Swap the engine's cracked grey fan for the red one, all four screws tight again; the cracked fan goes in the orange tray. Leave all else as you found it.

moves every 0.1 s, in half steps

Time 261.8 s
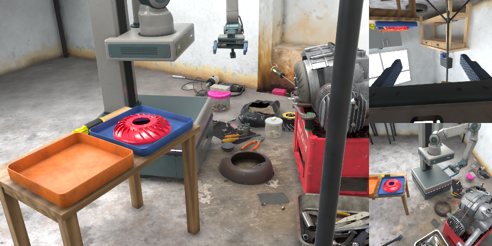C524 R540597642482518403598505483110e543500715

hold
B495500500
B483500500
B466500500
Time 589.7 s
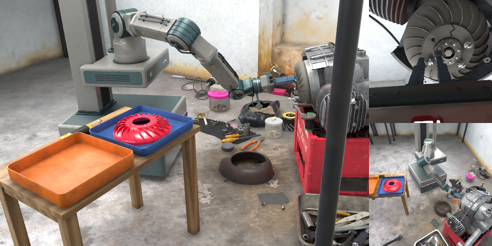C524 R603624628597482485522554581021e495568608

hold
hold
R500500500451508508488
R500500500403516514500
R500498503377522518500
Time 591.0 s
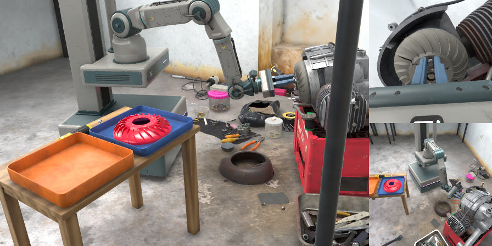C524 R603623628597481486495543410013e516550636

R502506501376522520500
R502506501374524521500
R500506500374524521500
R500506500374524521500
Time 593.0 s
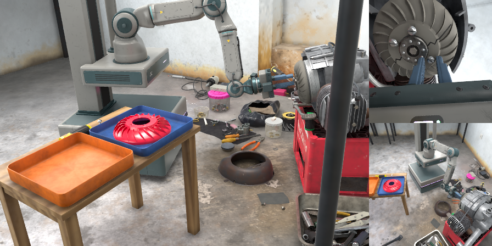C524 R603623629597482486480403486021e528554670

R501500506626476481500
R500500503626476481500
R500500500626476481500
R500502500623476482500
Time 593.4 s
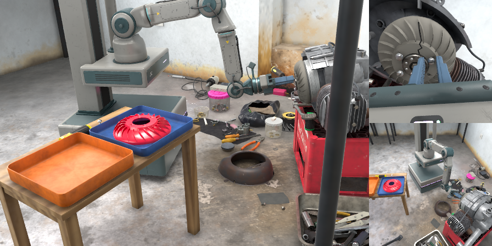C524 R603623629597482486479453414021e524550653

R498500499623478482500
R500500497625476483500
R500500497626476481500
R501502498625476483500
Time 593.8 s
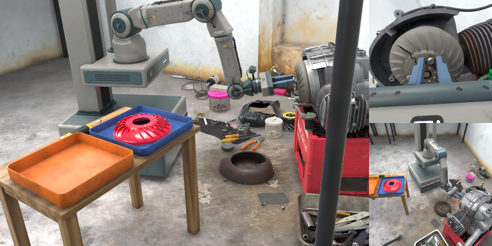C524 R603623629597482486493537408021e517550637

R500502500625476483500
R498500499623476482500
R500500500623476482500
R500500500625476483500
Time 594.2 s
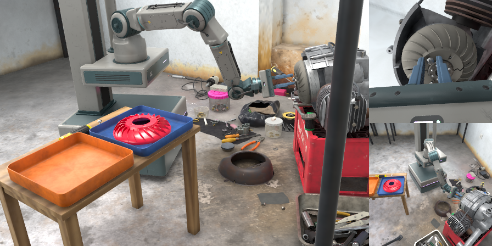C524 R603624629597482486513594469021e509555623

R501500498625476483500
R500502500626476481500
R501500498620478482500
R501500498603480484500
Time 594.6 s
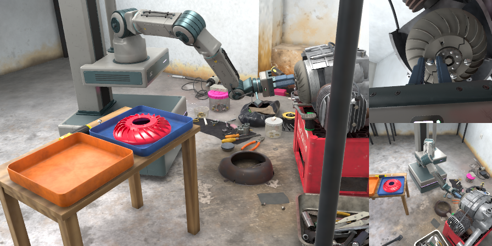C524 R603624628597482486523581554021e499564611

R501498498580484489500
R500500500545490494500
R500500500517496498500
hold
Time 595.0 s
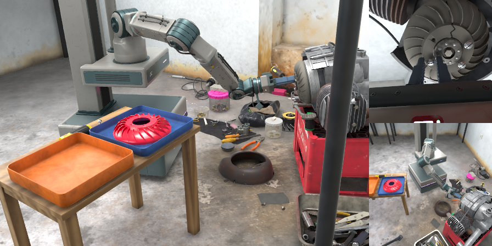C524 R603624628597482486521554581021e494568607

hold
hold
R499500502452510506488
R500500503406518513500e543454539
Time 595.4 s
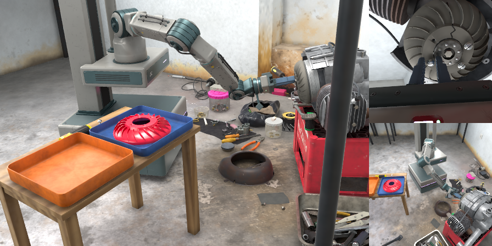C524 R603624628597482486522562575013e496567608

R500498503381522516500
R500498503380522518500
R500500503380522518495
R499500504378522520504
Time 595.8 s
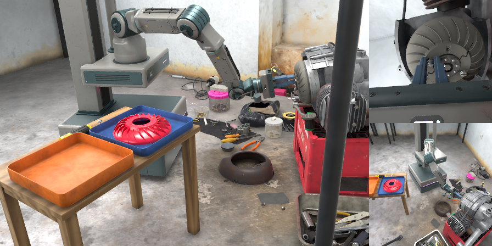C524 R603624628597481485519598501013e505558618

R501502506378520520500
R501502506378520520500
R502504504378520520500
R500504503378522520500
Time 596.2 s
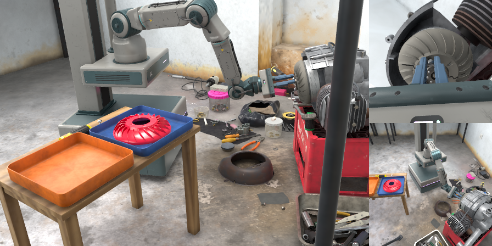C524 R603623628597481486502567426013e514552631

R500506503378522520500
R500506503378522520500
R500506503377522521500
R500506503379522522500
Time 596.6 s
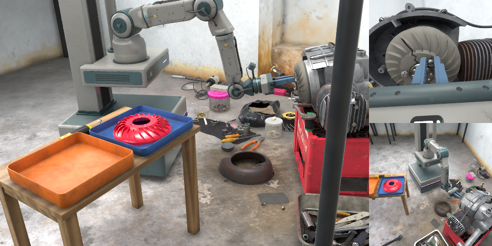C524 R603623629597481486484489402013e521550645

R500506500380522521500
R500506500378522520500e530514589
R500506500377522521500
R498506499377524521500
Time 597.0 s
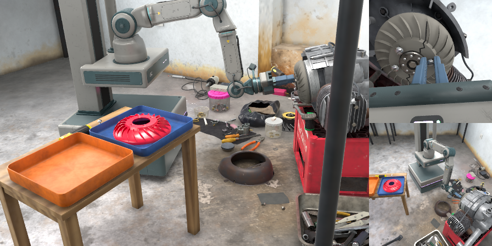C524 R603623629597481486477419447013e526551662

R498504499380522521500
R500504497381522519500
R498502496398518517500
R498500496422516513500
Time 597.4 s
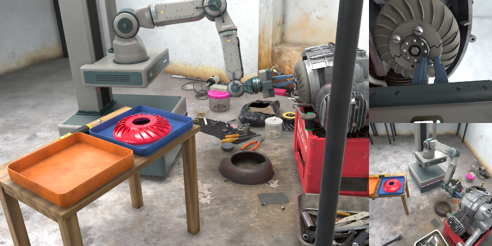C524 R603623630597482487485404524013e529557678

R497500498454510507500
hold
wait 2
R500500500500500500500
hold
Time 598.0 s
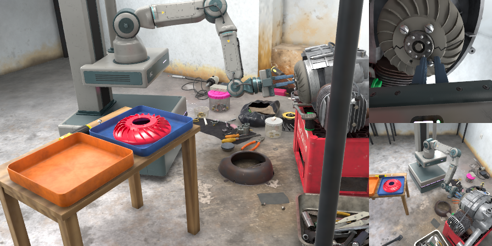C524 R603623630597482486490411544013e529559682

hold
hold
R500500500500500500500
hold
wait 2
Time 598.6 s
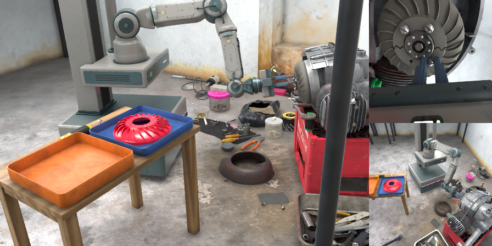C524 R603623630597482487490411544013e529559682

R498500499549492492510
R497500498595484485508
R497500498620480482500
R498500499620478482500
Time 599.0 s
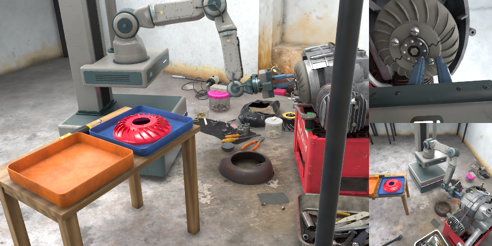C524 R603623629597482486481402493021e528554672

R500498500620478482500
R500500500620478482500
R500500500619478481500
R500502500620478482500
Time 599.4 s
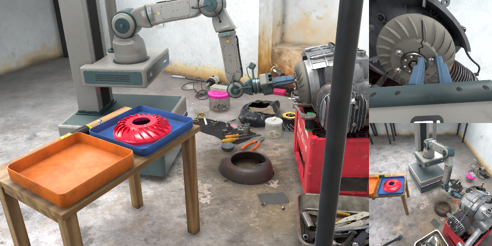C524 R603623629597482486478443421021e525550656

R500500500620478482500
R500498500620476482500
R500500500619476481500
R500500500620476482500
